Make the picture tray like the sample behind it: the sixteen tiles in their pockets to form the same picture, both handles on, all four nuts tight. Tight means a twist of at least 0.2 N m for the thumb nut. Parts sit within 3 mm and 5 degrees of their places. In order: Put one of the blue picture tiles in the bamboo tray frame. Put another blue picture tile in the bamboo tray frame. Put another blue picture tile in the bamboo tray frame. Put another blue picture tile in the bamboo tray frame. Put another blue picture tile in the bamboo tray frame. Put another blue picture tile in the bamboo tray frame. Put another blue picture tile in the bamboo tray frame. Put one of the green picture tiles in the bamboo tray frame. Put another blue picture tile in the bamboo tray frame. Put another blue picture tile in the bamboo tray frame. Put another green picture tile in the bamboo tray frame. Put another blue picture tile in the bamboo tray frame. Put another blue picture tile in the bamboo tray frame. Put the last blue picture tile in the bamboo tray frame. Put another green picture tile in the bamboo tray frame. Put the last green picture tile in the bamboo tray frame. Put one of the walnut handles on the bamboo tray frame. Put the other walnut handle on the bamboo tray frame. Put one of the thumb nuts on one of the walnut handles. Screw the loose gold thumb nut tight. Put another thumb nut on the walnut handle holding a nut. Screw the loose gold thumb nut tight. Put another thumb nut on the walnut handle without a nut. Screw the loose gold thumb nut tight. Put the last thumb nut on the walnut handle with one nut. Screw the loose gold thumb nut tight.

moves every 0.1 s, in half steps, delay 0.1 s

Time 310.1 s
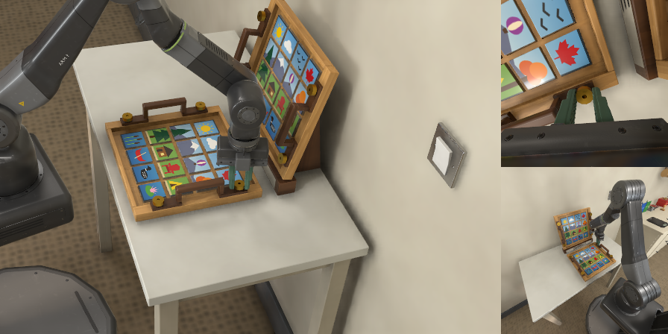C543 R517793547500600500600500494023e454667555

R500504500500614500500
R500504500500614500500
R500504500500612500500
R500504500500612500500
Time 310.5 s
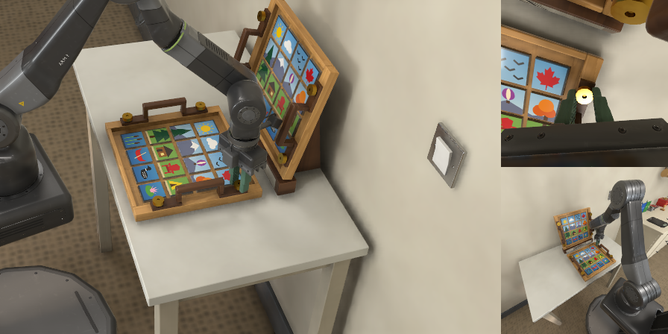C543 R517793547500600500560500420023e454667555

R500504500500612500500
R500504500500612500500
R500504500500612500500
R500504500500612500500
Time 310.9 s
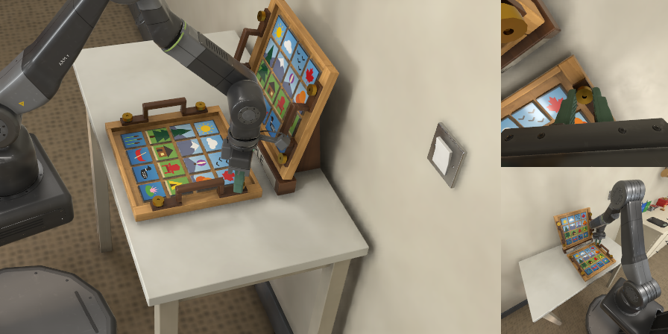C543 R516793548500600500478500402023e454667555

R500504500500612500500
R498504499500612500500
R499504497500614500500
R499504497500614500500
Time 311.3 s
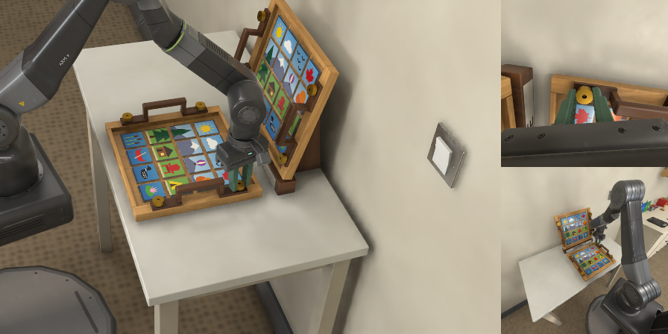C543 R517793548500600500412500453023e454667555

R498504499500612500500
R498504499500612500500
R498504499500604500515
R498504499500564500510
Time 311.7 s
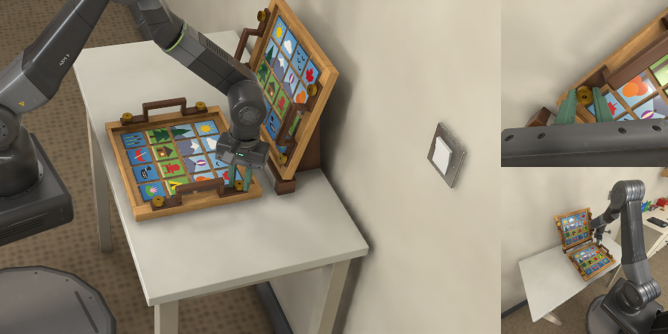C543 R517793548500600500407500537023e454667555

R498504499500522500500
hold
hold
hold
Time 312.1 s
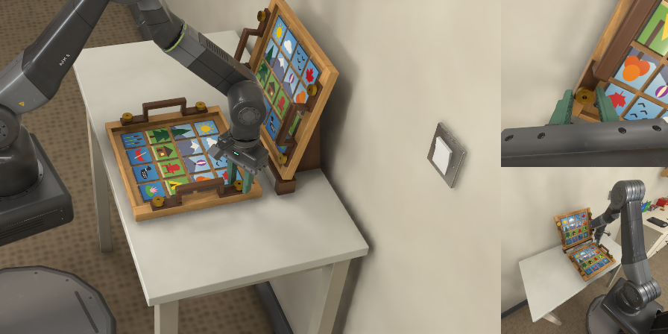C543 R517794547500600500422500562033e454667555

R500502500500492500500
R498502499500452500500
R498504499500410500500
R498504499500392500500
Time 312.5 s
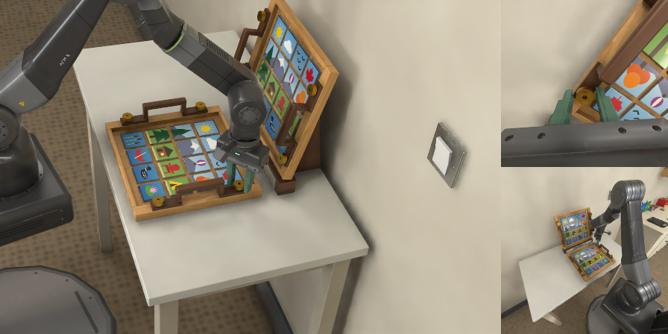C543 R517793547500600500408500540033e454667555

R499504502500388500500
R499502502500388500500
R498502499500388500500
R498504499500388500500
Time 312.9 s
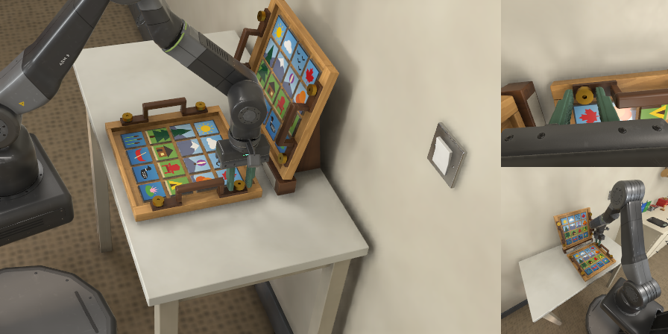C543 R517793548500600500410500457033e454668555

R498504499500390500500
R500504500500390500500
R500502500500388500500
R497502501500388500500
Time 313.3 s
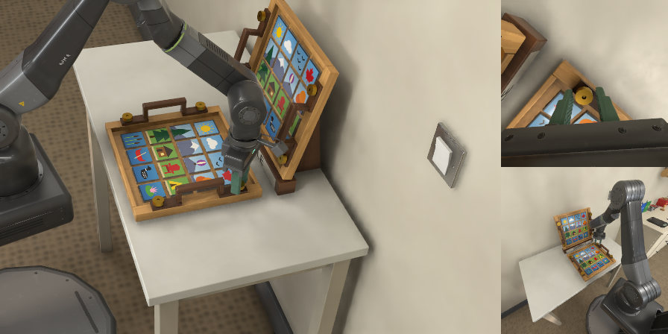C543 R517794547500600500473500404033e454667555

R497504501500388500500
R500504500500388500500
R500504500500388500500
R498502499500390500500
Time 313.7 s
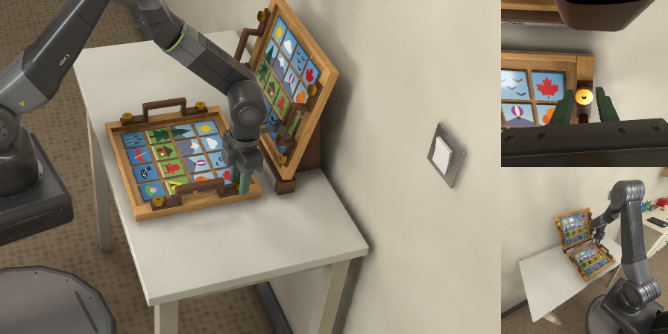C543 R517794547500600500556500417033e454667555

R498502499500390500500
R500504500500388500500
R499504502500388500500
R497504501500388500500
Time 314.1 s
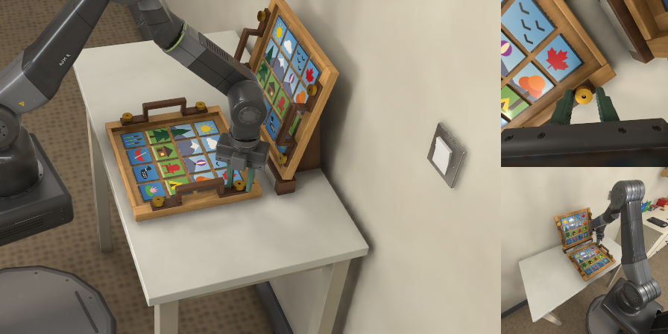C543 R517794547500600500599500488033e454668555

R498502499500388500500
R498502499501390498500
R498504499501398498480
R500504500500436500500
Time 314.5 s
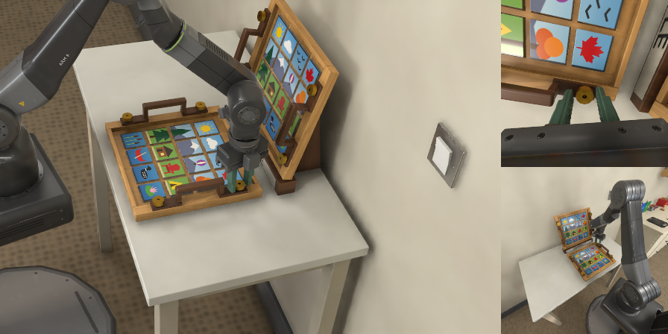C543 R517793547500600500575500567033e454667555

R499502502500478500500
hold
R497502501
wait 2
R497502501500548500500
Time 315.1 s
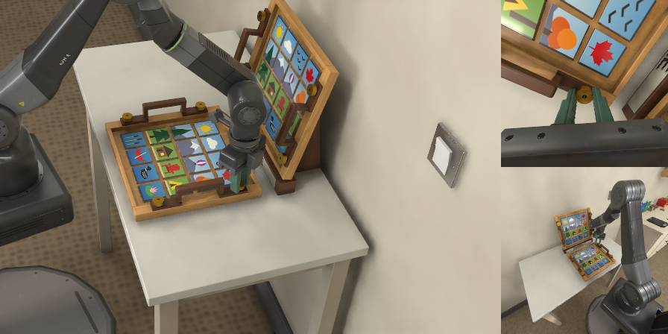C543 R517794547500600500561500580023e454667555

R497504501500596500500
R497504501500610500500
R497504501500612500500
R499504502500614500500
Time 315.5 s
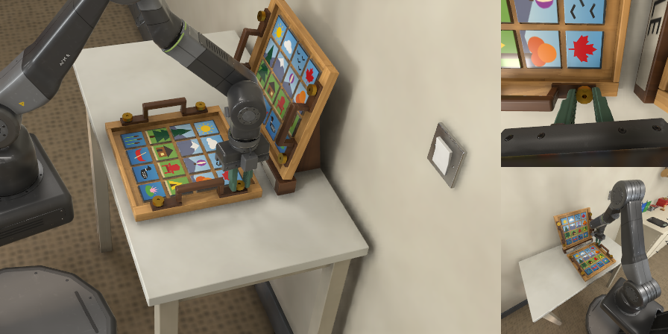C543 R517794547500600500594500534023e454667555

R499504502500612500500
R499504502500612500500
R499504502500612500500
R500504500500612500500
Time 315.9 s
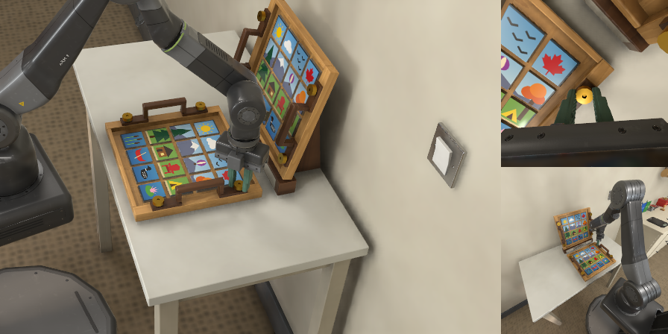C543 R516794547500600500587500451023e454667555

R500504500500612500500
R500504500500610500500
R500504500500610500500
R500504500500612500500
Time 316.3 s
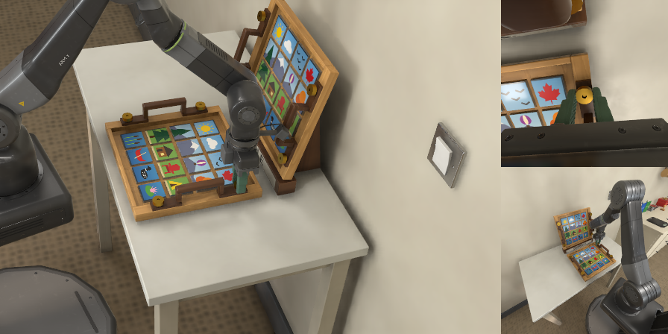C543 R516794547500600500520500402023e454667555

R500504500500612500500
R500504500500612500500
R501504498500612500500
R501504498500612500500
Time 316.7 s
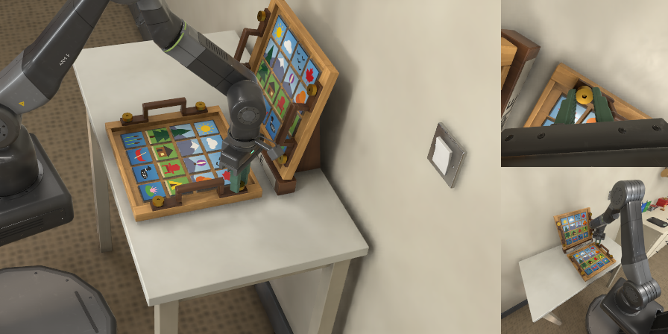C543 R516794548500600500438500421023e454667555

R501504498500612500500
R499504497500612500500
R499504497500612500500
R499504497500612500500
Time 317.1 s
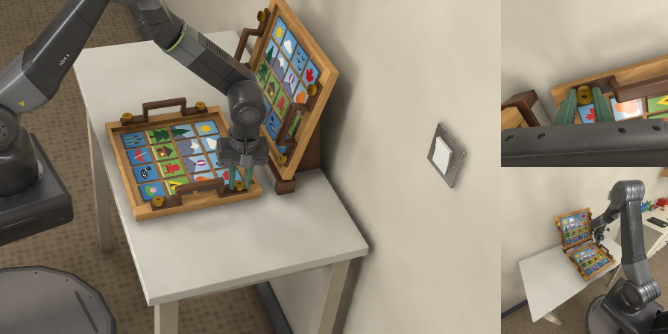C543 R517794548500600500400500496023e454668555

R499504497500604500515
R499504497500564500510
hold
hold
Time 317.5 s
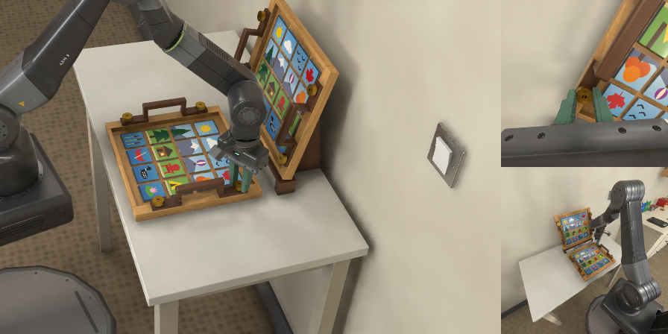C543 R517794548500600500421500561023e454668555

hold
R497502501500500500500
R497502501500492500500
R498504499500452500500
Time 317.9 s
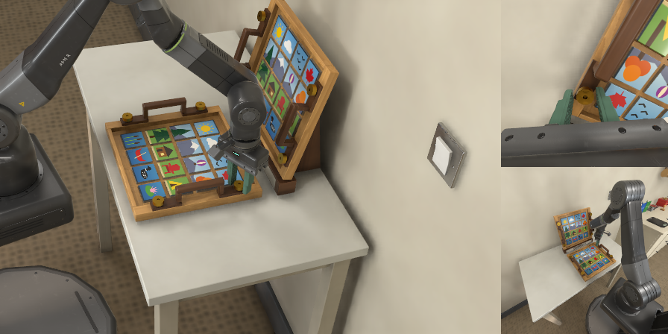C543 R517794547500600500422500562033e454668555

R498504499500410500500
R500502500500390500500
R499502502500386500500
R497504501500388500500
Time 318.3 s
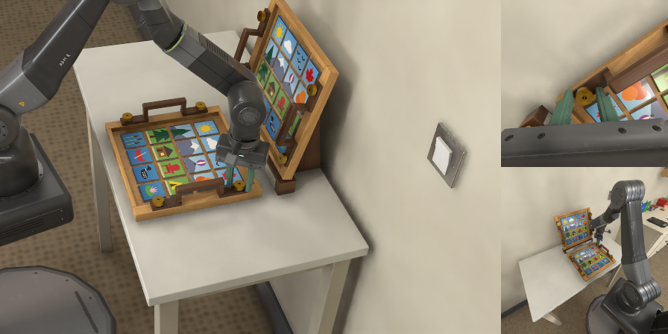C543 R517794547500600500400500509033e454668555

R498504499500388500500
R498504499500386500500
R498504499500386500500
R500502500500388500500
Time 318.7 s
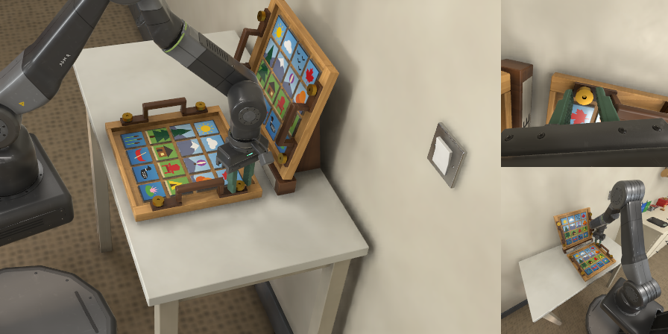C543 R517794547500600500429500430033e454668555

R500502500500388500500
R497504501500388500500
R497504501500388500500
R500502500500388500500
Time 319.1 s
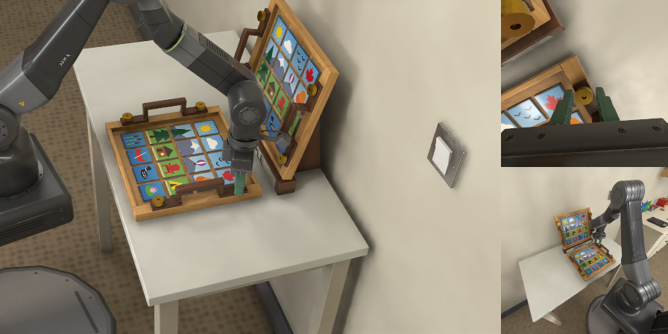C543 R517794547500600500508500400033e454668555

R500502500500386500500
R498504499500386500500
R498504499500388500500
R498504499500388500500
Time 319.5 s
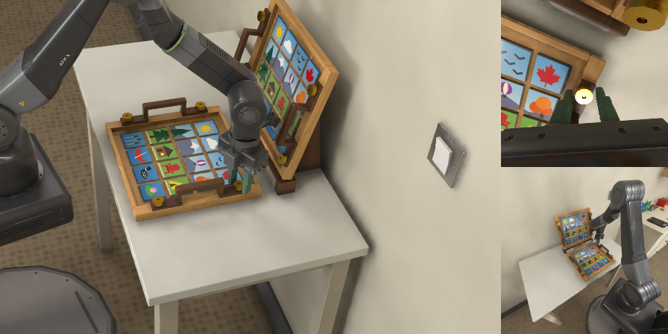C543 R517794547500600500581500442033e454668555

R499504502500388500500
R499504502501388498500
R498502499501386498500
R498502499500386500500
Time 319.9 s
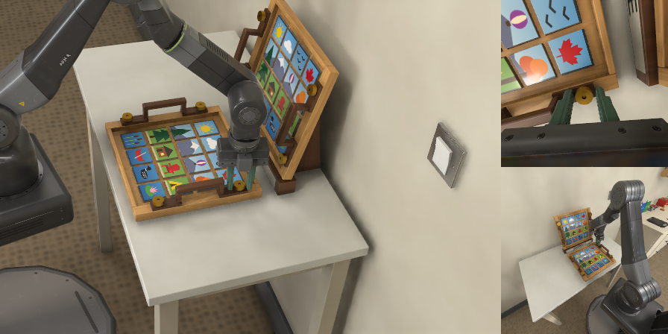C543 R517794548500600500597500524033e454668555

R500502500500396500480
R499504502500436500500
R497504501500478500500
hold
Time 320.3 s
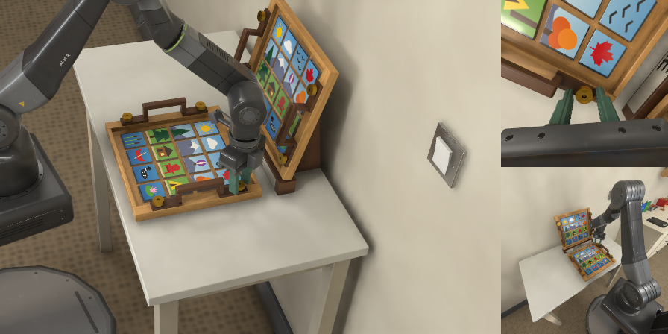C543 R517794547500600500558500582033e454668555

R498502499
hold
hold
hold
R500502500500548500500
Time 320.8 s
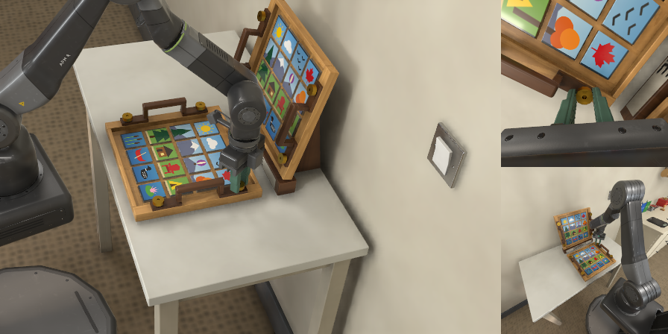C543 R517794548500600500556500583023e454668555

R500502500500596500500
R500502500500612500500
R500502500498614499500
R498502499498614499500
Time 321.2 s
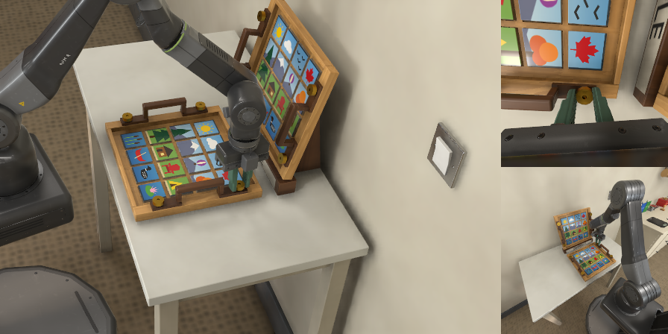C543 R517794548500600500592500538023e454668555

R498502499500612500500
R498502499500612500500
R498502499500612500500
R498502499500612500500
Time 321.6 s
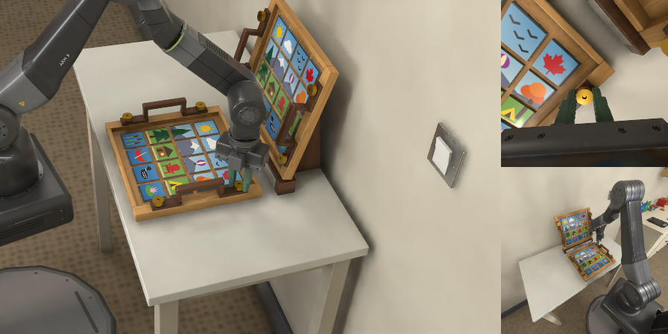C543 R517794548500600500589500454023e454668555

R498502499500614500500
R498502499500614500500
R498502499500612500500
R498502499500612500500
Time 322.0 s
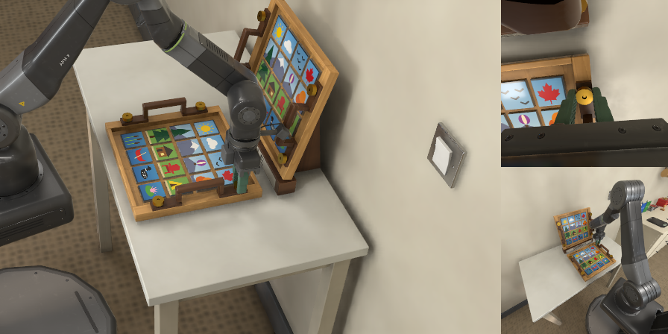C543 R517794548500600500522500402023e454668555

R498502499500614500500
R498502499500614500500
R498502499500612500500
R498502499500612500500
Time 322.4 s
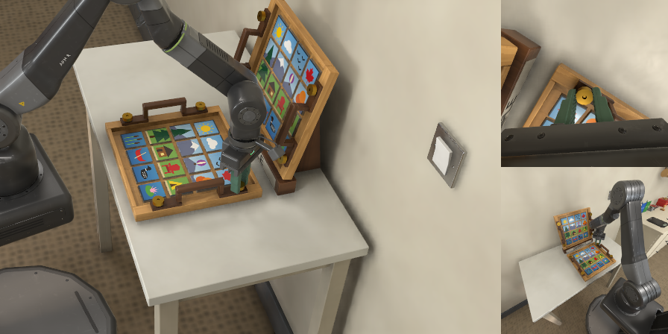C543 R517794547500600500440500420023e454668555

R498502499500614500500
R498502499500614500500
R498502499500612500500
R498502499500612500500
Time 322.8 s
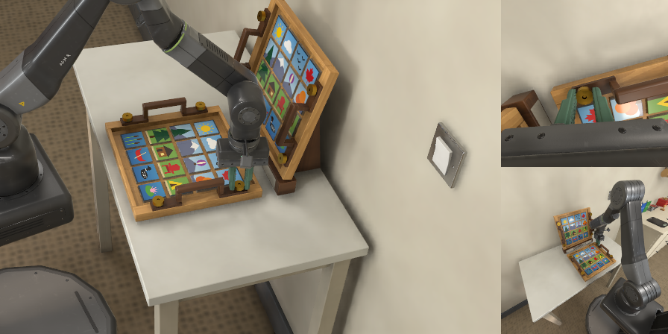C543 R517794547500600500400500495023e454668555

R498502499500604500514
R500502500500564500510
R500502500500522500500
hold
